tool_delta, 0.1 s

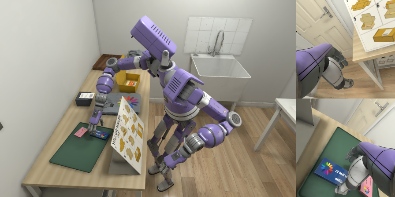R -324 930 876, 0 100 0, -36 0 -93, 79, tips 15 0 124, 21 94 125, 4 94 125, -13 95 122. L 129 873 541, -8 100 -3, 93 9 36, 41, tips 15 -19 124, 21 -75 125, 4 -75 125, -12 -75 122. Base. Camera 1796, 2 60 80, 100 -3 0

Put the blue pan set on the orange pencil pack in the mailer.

R507505531500500497500t500500500m500500500r500500500 L500500500500500500500t500500500i500500500m500501500r500499500 B500500500
